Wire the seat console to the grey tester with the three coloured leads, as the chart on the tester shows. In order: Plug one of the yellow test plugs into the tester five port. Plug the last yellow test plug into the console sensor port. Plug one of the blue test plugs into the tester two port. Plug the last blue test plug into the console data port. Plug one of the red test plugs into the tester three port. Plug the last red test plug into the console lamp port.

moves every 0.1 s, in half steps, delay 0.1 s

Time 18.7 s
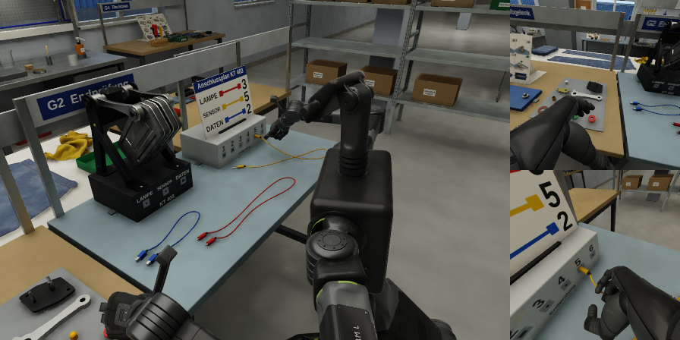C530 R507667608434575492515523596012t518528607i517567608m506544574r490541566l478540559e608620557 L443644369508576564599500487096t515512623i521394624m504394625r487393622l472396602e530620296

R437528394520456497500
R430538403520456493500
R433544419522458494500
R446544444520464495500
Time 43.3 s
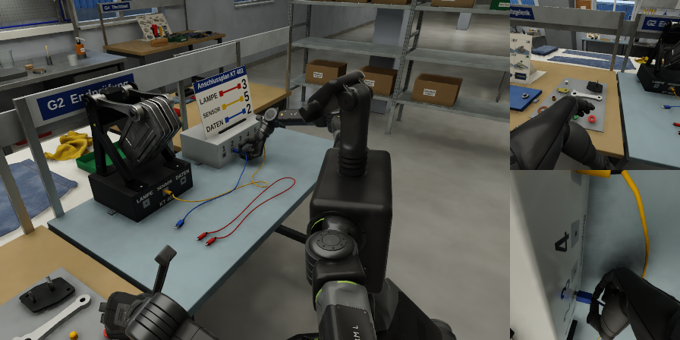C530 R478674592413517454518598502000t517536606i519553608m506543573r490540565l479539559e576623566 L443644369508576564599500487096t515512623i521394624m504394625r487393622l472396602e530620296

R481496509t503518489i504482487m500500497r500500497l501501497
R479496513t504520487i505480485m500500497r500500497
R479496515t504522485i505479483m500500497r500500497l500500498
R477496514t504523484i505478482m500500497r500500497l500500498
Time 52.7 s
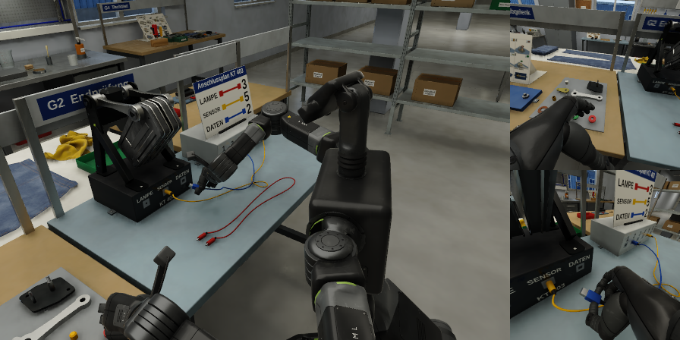C530 R445671516451587507512498599004t518533606i518559608m507545562r490543556l478542551e514615545 L442645369508576564599500487096t515512623i521394624m504394625r487393622l472396602e530620296

R480526559501558490500t500504498i501494497e461480457
R472526552500554494500t500503499i501495498e461486455
R471522540500544496500t500504498i501494497e463498457
R478516527500532498500t500505497i501493496e472498466
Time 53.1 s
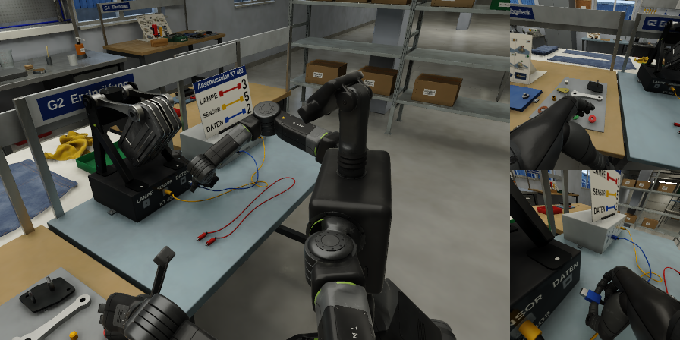C530 R441676526460589523545497589004t518533606i518559608m507545562r490543556l478542551e507613537 L442645369508576564599500487096t515512623i521394624m504394625r487393622l472396602e530620296

R487510515t501506497i502492496e482496477
R493500508500508500500t500505497i501493496e491490485
Rt500503498i501495497
hold
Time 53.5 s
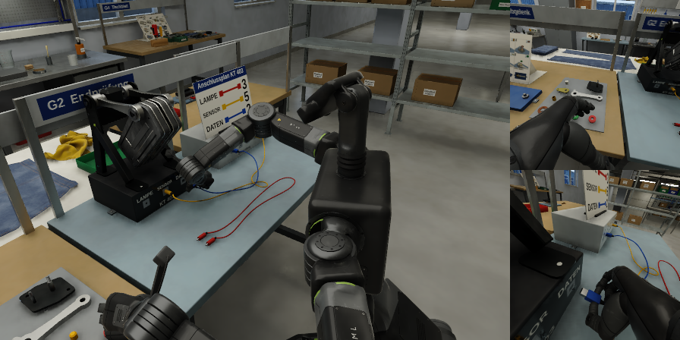C530 R439678528463589526553497585004t518533606i518559608m507545562r490543556l478542551e504612534 L442645369508576564599500487096t515512623i521394624m504394625r487393622l472396602e530620296

hold
hold
R496500504
R489502507
R485502511500502500500
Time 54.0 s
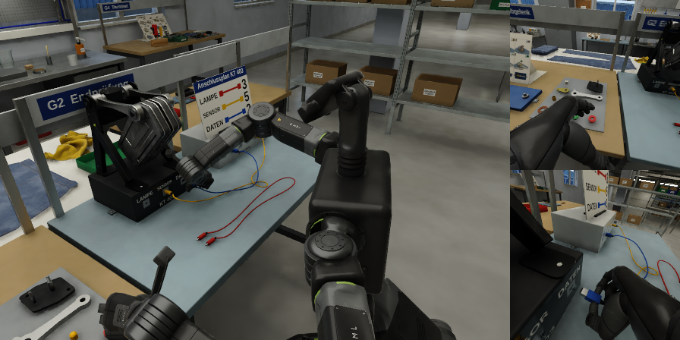C530 R439678528463589526553497585004t518533606i518559608m507545562r490543556l478542551e504612533 L442645369508576564599500487096t515512623i521394624m504394625r487393622l472396602e530620296

R485500511
R487500509
R492500505
R493500508
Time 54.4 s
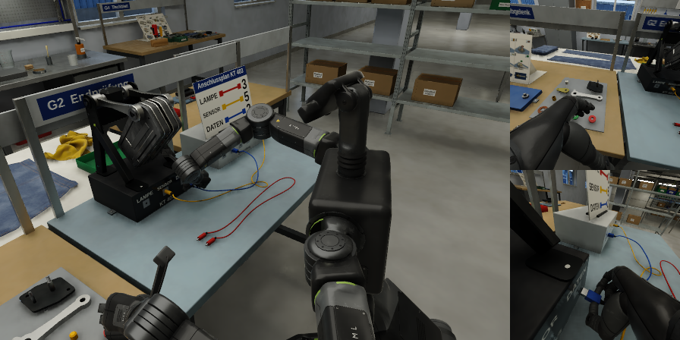C530 R436678530464589527554497584004t518533606i518559608m507545562r490543556l478542551e503613532 L442645369508576564599500487096t515512623i521394624m504394625r487393622l472396602e530620296

R491498507
R489492509
R489488509
Rt501503499i501493497
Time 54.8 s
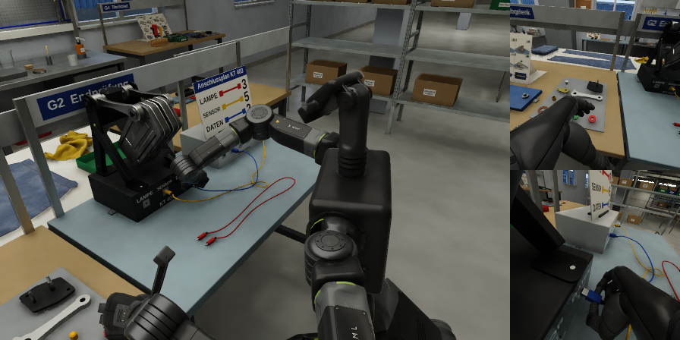C530 R434678531464589527553496584004t517533606i518560608m507545562r490543556l478542551e502613532 L442645369508576564599500487096t515512623i521394624m504394625r487393622l472396602e530620296

R496494506t501505498i501492496
R498496504i502491496
Rt502507496i502491495
Rt502508496i502490495
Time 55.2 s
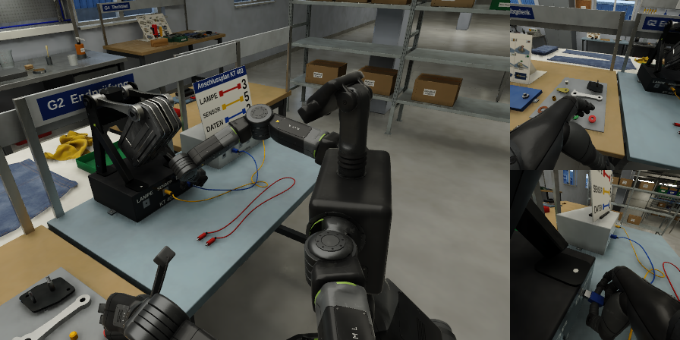C530 R433677532464589527553497584004t517533606i518559608m507545562r490543556l478542551e502613531 L442645369508576564599500487096t515512623i521394624m504394625r487393622l472396602e530620296

R502496502t502509496
R508496499
R514496495
R519498491t501507496i502491495
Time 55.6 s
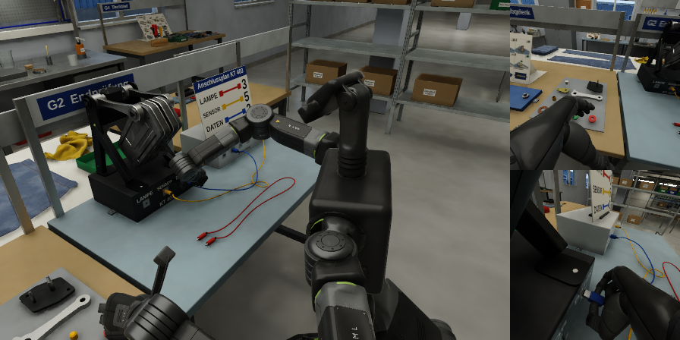C530 R434677531463589527553497584004t518533606i518559608m507545562r490543556l478542551e503612532 L442645369508576564599500487096t515512623i521394624m504394625r487393622l472396602e530620296

R517498491t500504498i501494497
Rt500503499i500495498
hold
Rt500503498
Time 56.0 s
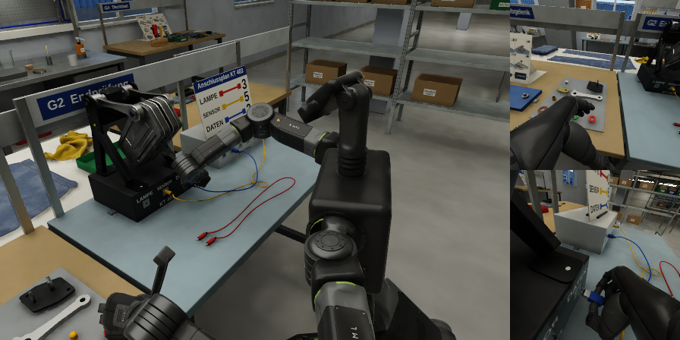C530 R436677530464589527553497585004t518533607i518559608m507545562r490543556l478542551e503612533 L442645369508576564599500487096t515512623i521394624m504394625r487393622l472396602e530620296

Ri501495497
hold
hold
R500504504500504502500
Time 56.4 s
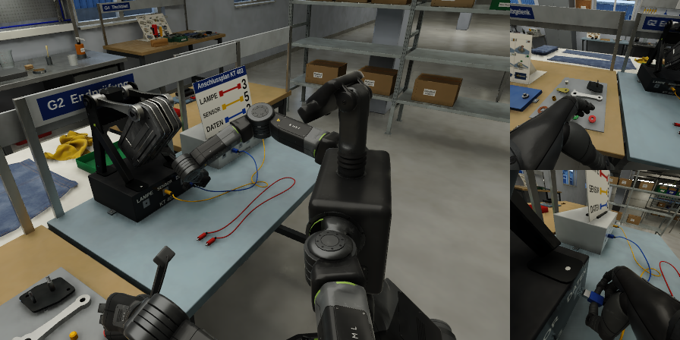C530 R436677530464589527553497584004t518533606i518559608m507545562r490543556l478542551e503612533 L442645369508576564599500487096t515512623i521394624m504394625r487393622l472396602e530620296

R495510510498506502500
R491510511498506502500
R491504509
R491498507
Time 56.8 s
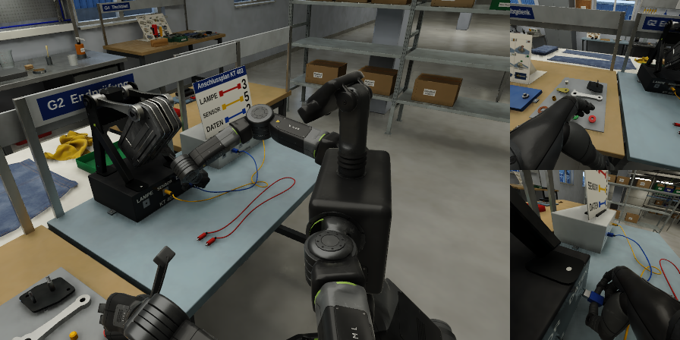C530 R435678531464589527556498583004t518533606i518559608m507545562r490543556l478542551e502613532 L442645369508576564599500487096t515512623i521394624m504394625r487393622l472396602e530620296

R491496507
R489492509
R489490509
Rt501504498i501494497
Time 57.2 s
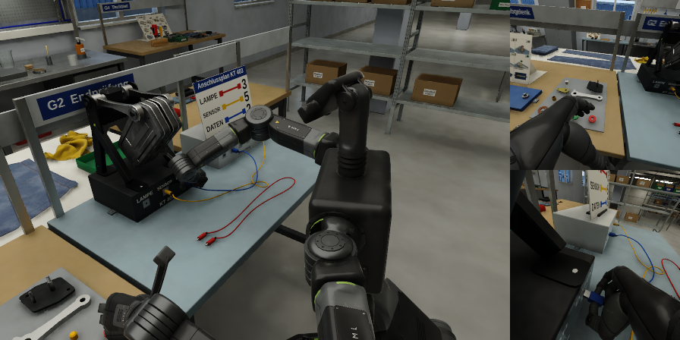C530 R433678532464589527556498583004t517533606i518559608m507545562r490543556l478542551e502613531 L442645369508576564599500487096t515512623i521394624m504394625r487393622l472396602e530620296

R494492506i501493497
R498496504t502506497i502491496
Rt501508497
Rt501509496i502490495
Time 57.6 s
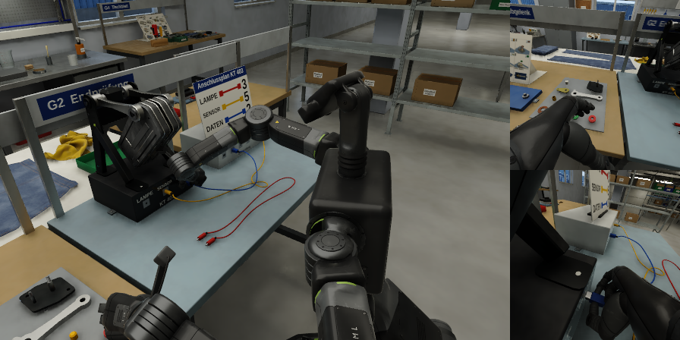C530 R432677533464589527556498583004t517533606i518559608m507545562r490543556l478542551e502613531 L442645369508576564599500487096t515512623i521394624m504394625r487393622l472396602e530620296

R496496506t502516492i503484490m500500501r500500501l500500501
R489496509t504523485i505477483
R487496509t504524484i505476482
Ri506476482r500500499
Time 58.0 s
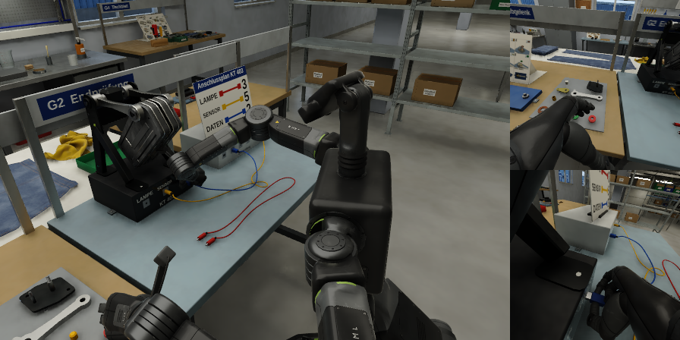C530 R432677533464589527556498583003t516534606i518559608m506545563r490543557l478542551e502614531 L443645369508576564599500487096t515512623i521394624m504394625r487393622l472396602e530620296

R494496506t505522486i505478484r500499500
R498498502t504513494i503487492m500500502r500498503l501498502
R500498502t502501500i500499498m500499506r500498507l501498506
Rt501496501i499504499m500499506r500498508l500499504
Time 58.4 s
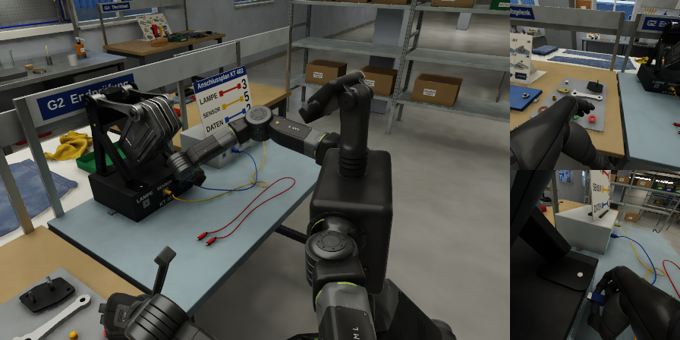C530 R432677533464589527556498583003t516534606i520560609m506545564r490541558l478540553e502613531 L443645369508576564599500487096t515512623i521394624m504394625r487393622l472396602e530620296

R500498500t501496501i497504499m500499506r500499507l500499503
R506498496t501496500m500500505l500500502
R515500493t501499500m500500505r500500503
R523496490m499500506l501500502
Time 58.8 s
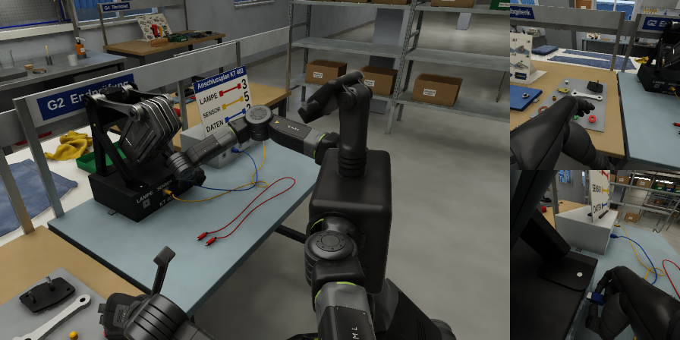C530 R432677533464589527556498583009t517530607i518564608m507544571r490540566l478539558e502613531 L442645369508576564599500487096t515512623i521394624m504394625r487393622l472396602e530620296

R527494486t500501500i500499500
R527494486m500500501
R521496489m500500499l500500501
Rr500500499
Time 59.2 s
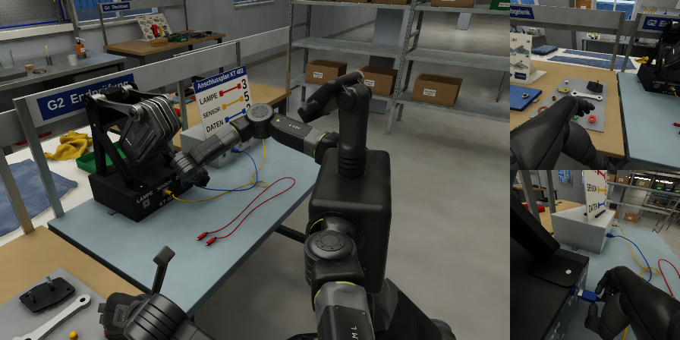C530 R437676530463589527556498583008t518531607i518564608m506544575r490540568l479539559e503612533 L442645369508576564599500487096t515512623i521394624m504394625r487393622l472396602e530620296

hold
hold
Rt500504500i501495500r500500499
hold
Rt500504500i501495500
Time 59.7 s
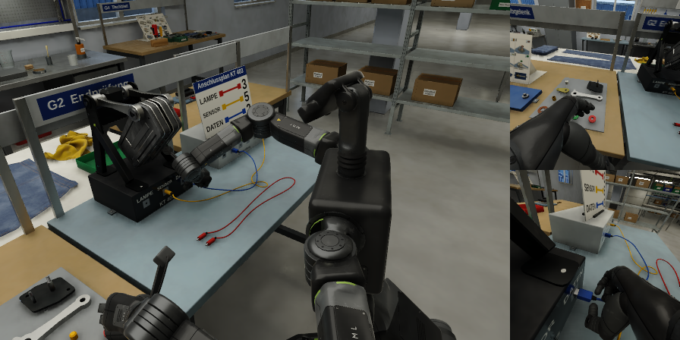C530 R437676530464589527556498583005t517533607i518561608m506543575r490540567l479539560e504612533 L442645369508576564599500487096t515512623i521394624m504394625r487393622l472396602e530620296

Ri500495500
Rt500502500i500495500
Rt500502500i500499500
R500500500t500502498i501495497m500500499
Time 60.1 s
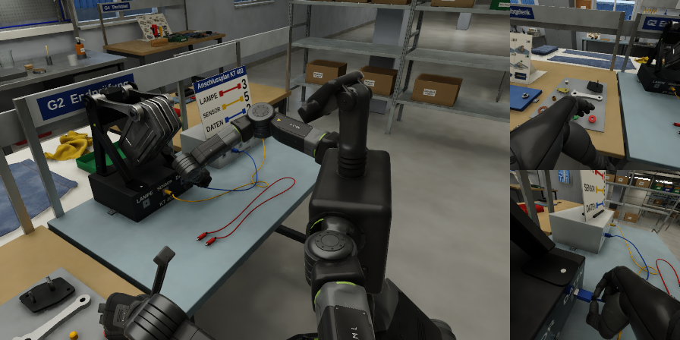C530 R437676530464589527556498583000t517535607i518557609m506543575r490540566l479539560e504612533 L442645369508576564599500487096t515512623i521394624m504394625r487393622l472396602e530620296

Rt502512492i503486491m500500497r500500498l500500498
Rt503521485i505478484r500500497
Rt503520487i505481486m500500497r500500497l501500497
Rt502518488i504482487m500500497r500500497
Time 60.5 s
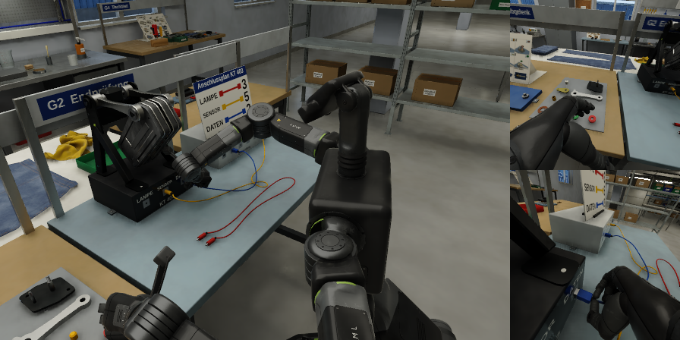C530 R437676529464589527556498583000t518537606i519554607m506543572r490540564l479539558e504612533 L442645369508576564599500487096t515512623i521394624m504394625r487393622l472396602e530620296

Rt502515491i503485490m500500497r500500497l501501497
R500498502t502511494i503488493m500500497r500500497
Rt502512493i503486492m500500497r500500497l500500498
R498498504m500500497r500500497l500500498
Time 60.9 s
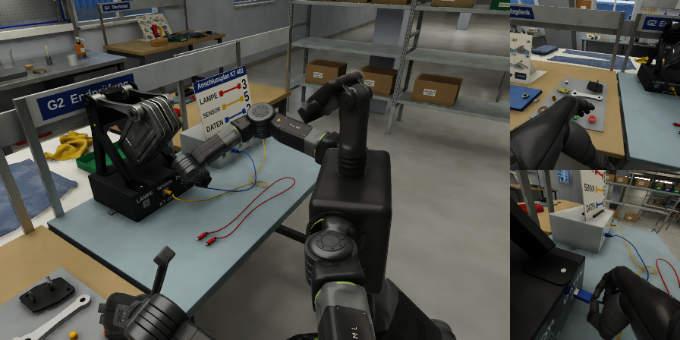C530 R437676529464589527556498583000t517537606i519554608m506543568r490540560l479540555e503612533 L442645369508576564599500487096t515512623i521394624m504394625r487393622l472396602e530620296

R494498506t502514491i503485491m500500497l500500498
R487498509t502517489i504483488m500500497r500501498l500501498
R483498511t503520487i505481486m500501498
R481498513t504522485i505479484l500501499
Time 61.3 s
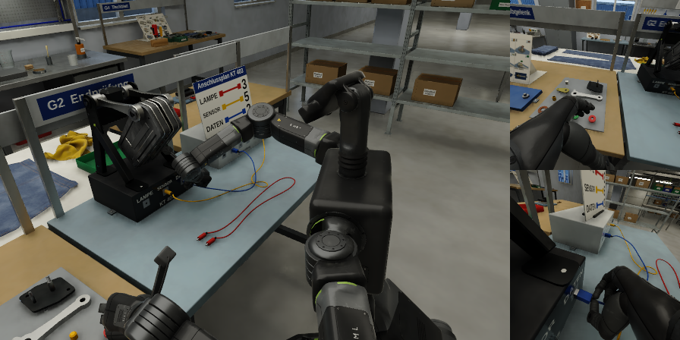C530 R437676530464589527556498583000t516537606i519554608m506544564r491540558l479540552e503612532 L443644369508576564599500487096t515512623i521394624m504394625r487393622l472396602e530620296

R477500516t505524483i506477482m500501499r499501499l500501499
R475500518t505525482i506476481
R471500520r499501499
R471500520r500502499
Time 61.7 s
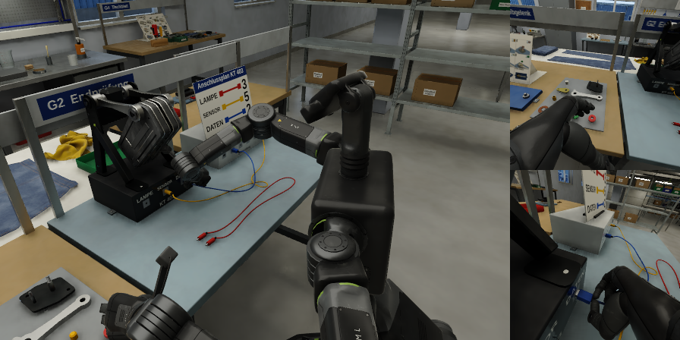C530 R436675530464589527556498583000t516537607i519554608m506545563r490541557l478542551e503612532 L443644368508576564599500487096t515512623i521394624m504394625r487393622l472396602e530620296

hold
R483504513
R491506509
R498506506
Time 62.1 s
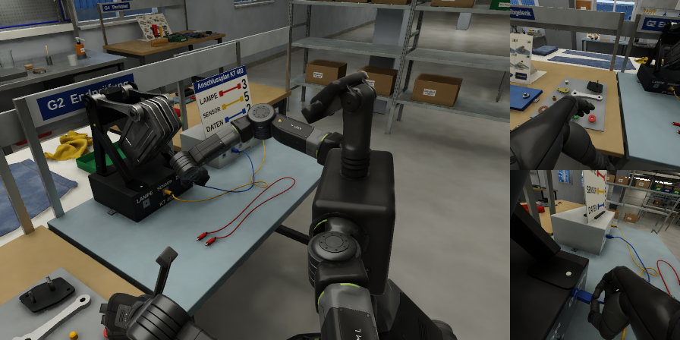C530 R436675531464589527556498583000t516538607i519555608m506545563r490543556l478542551e503612532 L443644368508576564599500487096t515512623i521394624m504394625r487393622l472396602e530620296

R500506502
R500506500
hold
R500504502
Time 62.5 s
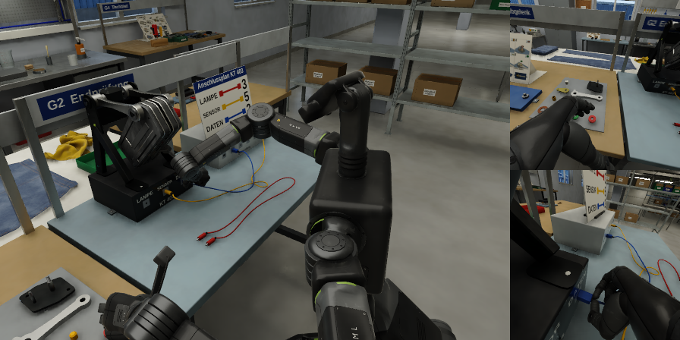C530 R436676530463589527556498583000t516537607i519554609m506545563r490543556l478542551e503612533 L442645369508576564599500487096t515512623i521394624m504394625r487393622l472396602e530620297

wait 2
R498504504t504523483i505478482m500500501r500500501
R496504504t503512492i503490491m500498503r500498503l501498502
Rt502498499i500505498m500499506r500498505l500499504
R496504504t501491499i499511499m500500510r500498508l500498505
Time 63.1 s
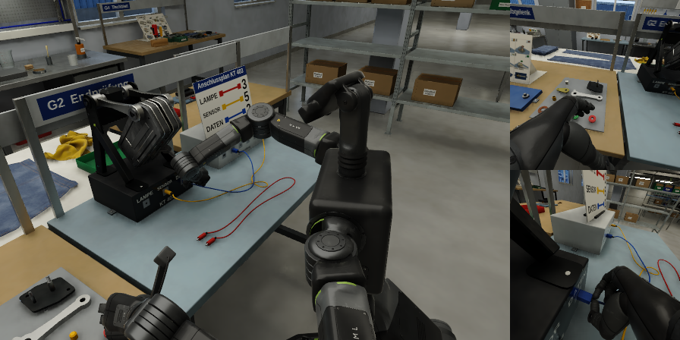C530 R436676530463589527556498583000t516538606i519555608m506543565r490541558l479540552e503612532 L443645369508576564599500487096t515512623i521394624m504394625r487393622l472396602e530620296

Rt501489501i499512501m500500508
Rt501489502i499510501r500500504l500500502
Rt500496501i499503500m500500502r500500502l501500502
Rt500501500i500499500l501500503
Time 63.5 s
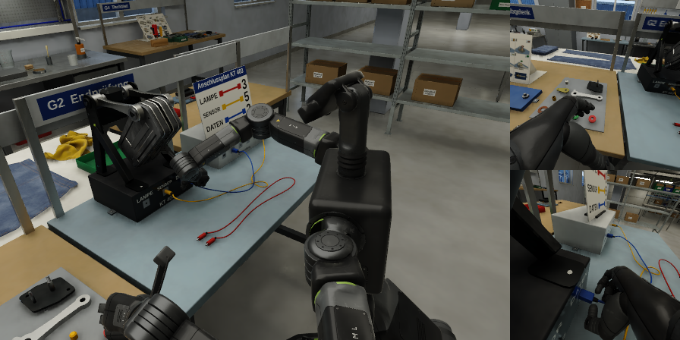C530 R435676531463589527556498583014t518527607i518567608m506543574r490540565l478539557e503612532 L442645369508576564599500487096t515512623i521394624m504394625r487393622l472396602e530620296

R504500500t500505499i500495500
R506502500t500505500
R506504500i501495500
Ri501495500
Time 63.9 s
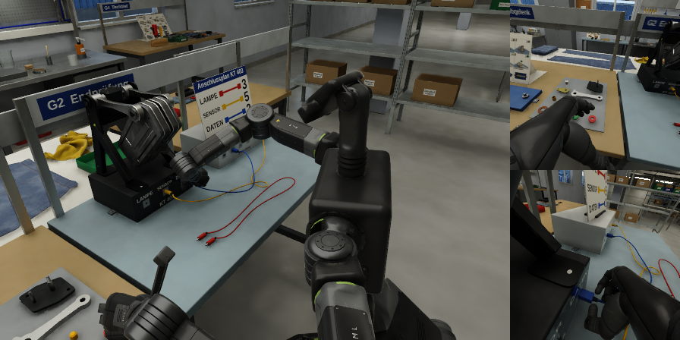C530 R435677531464589527556498583007t518531606i518563608m506543574r490540566l479539559e503612532 L442645369508576564599500487096t515512623i521394624m504394625r487393622l472396602e530620296

Rt500501500i501495500
Rt500502500i500495500
R498498504t500503500i500495500
R494496506t500502500i499500500
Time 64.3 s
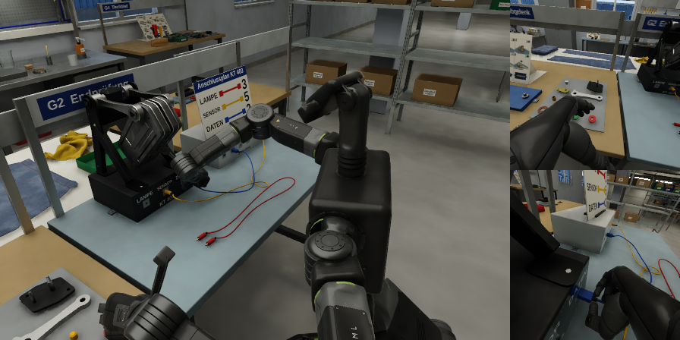C530 R436677531464589527556498583003t517533607i518558608m506543574r490540566l479539559e503613532 L442645369508576564599500487096t515512623i521394624m504394625r487393622l472396602e530620296

R491494507t501507496i502493496m500500499r500500499l500500499
R489494507t503517490i504483489m500500497r500500497l500500498
R487494509t504525483i506476482l500500497
R483494511i506475481m500500497r500500497
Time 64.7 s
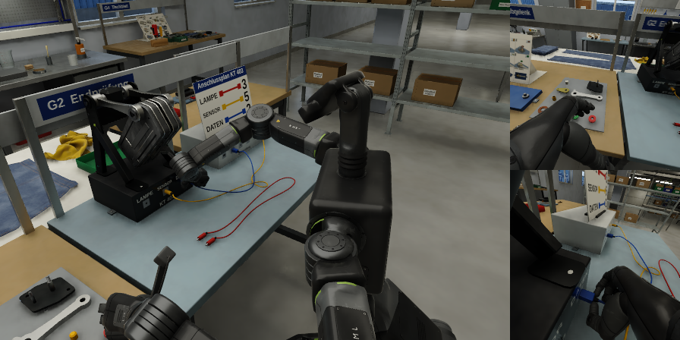C530 R435676531464589527556498583003t516533607i518558609m506543572r490540564l479539558e503613532 L443645369508576564599500487096t515512623i521394624m504394625r487393622l472396602e530620296

R483496513t505525482m500500497r500500497l501501498
Rm500500497r500500497l501501498
R491498507m500500497r500500497l501501498
R500498504m500500497r500500497l500500498
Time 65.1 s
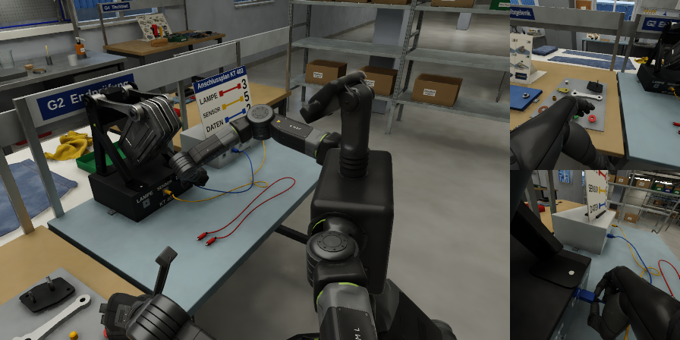C530 R435676531464589527556498583002t515534607i518559609m506543569r490540561l479540555e502613531 L443644368508576564599500487096t515512623i521394624m504394625r487393622l472396602e530620296

R506500500
R508500499t505526482m500500497r500501498l500500498
hold
hold
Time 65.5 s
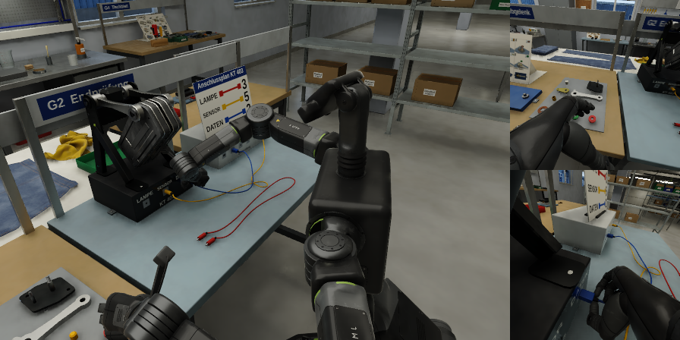C530 R435676531463589527556498583002t517534607i518558609m507543565r491540558l479540553e503612532 L442645369508576564599500487096t515512623i521394624m504394625r487393622l472396602e530620297

Rt504526481i506474480m500501498r499501499l500501499
hold
hold
Rm500501500r500501499l500501499
hold
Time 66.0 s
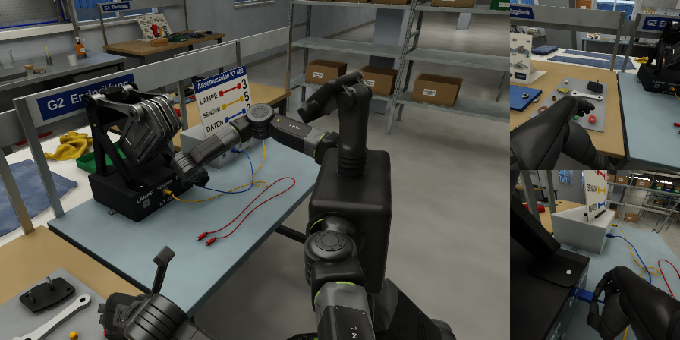C530 R435676531464589527556498583002t516534607i518557609m506545563r490542556l478542551e503612532 L442645369508576564599500487096t515512623i521394624m504394625r487393622l472396602e530620296

hold
hold
hold
hold
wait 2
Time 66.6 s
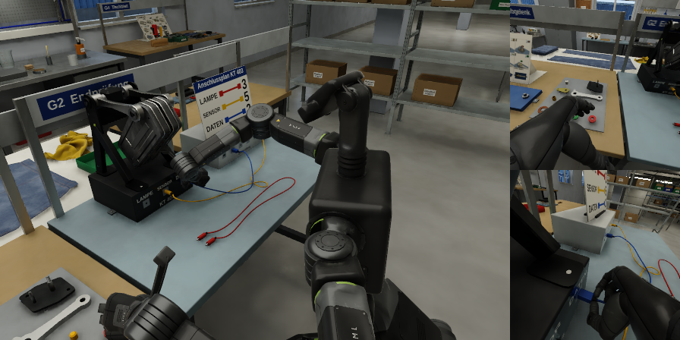C530 R436677531464589527556498583000t517538605i519553607m507545563r490542556l478542551e503612532 L442645369508576564599500487096t515512623i521394624m504394625r487393622l472396602e530620296

Rt504522485i505478484r500501500
Rt504521486i505480485
R498496502t502512493i502489492m500500502r500500503l501498502
R496498504t501498500i500504499m500499505r500499504l501498506
Rt500491502i498511501m500499507r500498508
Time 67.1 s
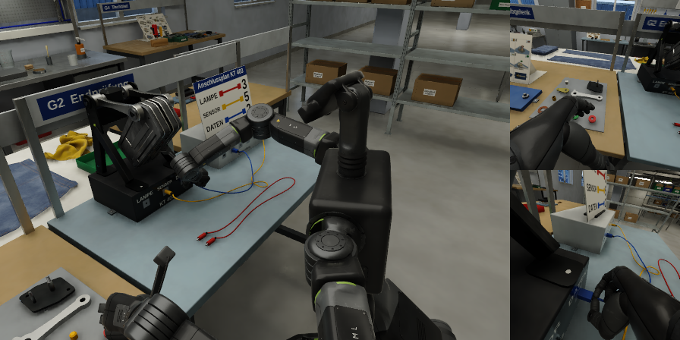C530 R436677530464589527556498583000t518538605i520555607m507545565r490542559l479540553e503613532 L442645369508576564599500487096t515512623i521394624m504394625r487393622l472396602e530620296

Rt500489503i498512501m500498509r500499504l500499503
Rt500489503i498511502m500500509l500500502
R500500504t500495500i499504500m500500505r500500502l500500502
Rt500500499i500499500m499501503r500499503l500500502
